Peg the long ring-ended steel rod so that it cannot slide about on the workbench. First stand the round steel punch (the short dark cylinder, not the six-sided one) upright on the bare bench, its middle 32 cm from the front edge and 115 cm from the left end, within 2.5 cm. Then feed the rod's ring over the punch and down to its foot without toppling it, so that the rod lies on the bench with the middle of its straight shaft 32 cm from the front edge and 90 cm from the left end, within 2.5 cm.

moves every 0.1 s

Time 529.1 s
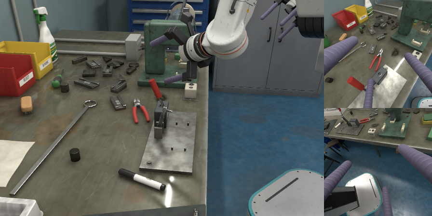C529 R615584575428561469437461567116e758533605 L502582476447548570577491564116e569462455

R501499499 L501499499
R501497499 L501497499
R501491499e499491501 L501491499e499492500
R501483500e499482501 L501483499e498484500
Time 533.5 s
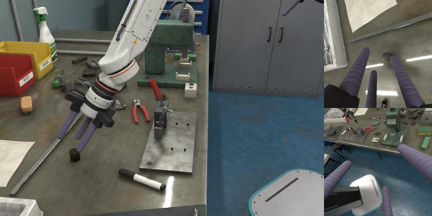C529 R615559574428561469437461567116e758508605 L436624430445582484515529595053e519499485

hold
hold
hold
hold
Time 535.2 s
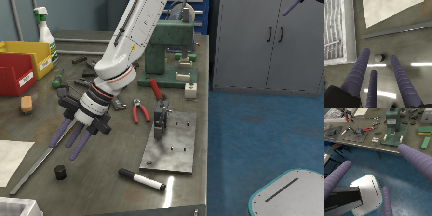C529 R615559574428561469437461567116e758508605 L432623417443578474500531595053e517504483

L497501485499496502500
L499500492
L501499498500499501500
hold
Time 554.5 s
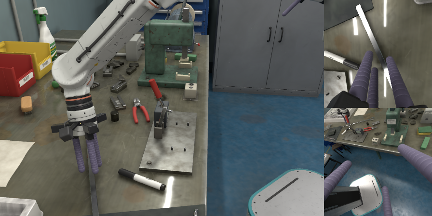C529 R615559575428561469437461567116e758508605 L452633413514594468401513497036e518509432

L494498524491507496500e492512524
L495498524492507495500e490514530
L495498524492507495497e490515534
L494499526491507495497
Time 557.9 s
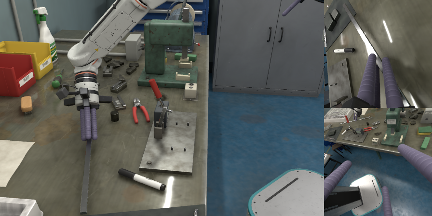C529 R615559575428561468437461567116e759508605 L446629439508575434410533527017e513516465

L507495491499510500500
L507497492500510500500
L507498493500510500500e502485496
L507498494500509500500
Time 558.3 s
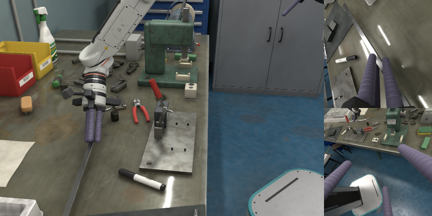C529 R615559574428561468437461567116e758508605 L448629435497574433415533541017e514508461

L505498495500507500500
L505498496500505500500
L504498497499504500500
L503498499500503500500
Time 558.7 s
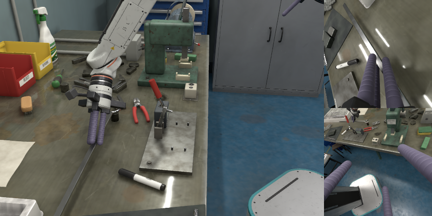C529 R615559574428561468437461567116e758508605 L450629434491574434419534549017e515504459

L502497500500501500500
hold
hold
L501498500
hold
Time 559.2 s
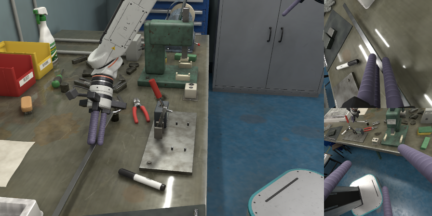C529 R615559574428561469437461567116e758508605 L450629434490574434420534550017e515504459

hold
L502501499
L502505499
L502509499
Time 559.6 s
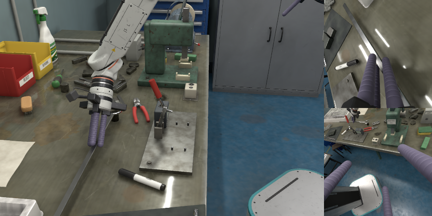C529 R615559574428561469437461567116e758508605 L450631433490574434420534549017e514505459

L501510500
L501511500
L502511500
L502508499
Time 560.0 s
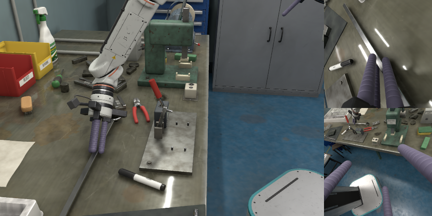C529 R615559575428561469437461567116e758508605 L450637433491574434420534549017e514510460

L501504500
L501501501
hold
hold
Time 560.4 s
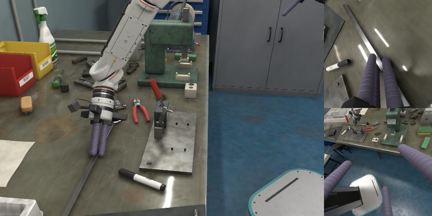C529 R615559574428561469437461567116e758508605 L450638433490574434420534549017e513512460

hold
L501499499500500500516
hold
hold
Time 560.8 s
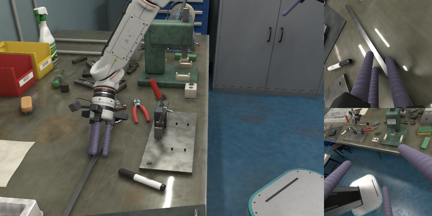C529 R616559575428561468437461567116e758508605 L451638433490574434420533549034e513512460

hold
L499499501
L500492501
L501483500500501500525
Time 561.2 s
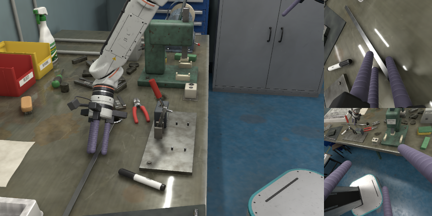C529 R615560575428561468437461567116e758508605 L450636434490574434420534550034e514511460

L502472500500502500500
L502465503500503500540e506470500
L501460506500507500538e508464506
L500459507500510500540e511461504
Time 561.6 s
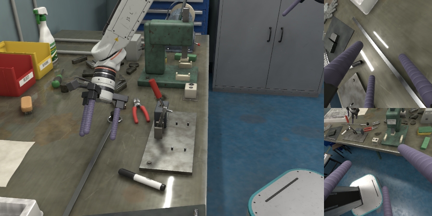C529 R615559574428561468437461567116e758508605 L450621435484575435425533557105e516497459

L501463507499510500524
L501470507499508500500
L501478506499505500500
L501485503500503500500
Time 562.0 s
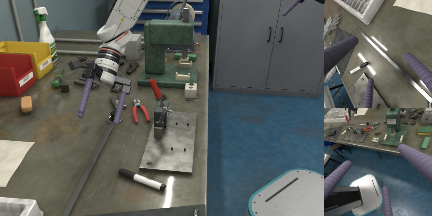C529 R615559574428561468437461567116e758508605 L450609438477574437431533565115e521484459

L501492501500502500500
hold
hold
hold
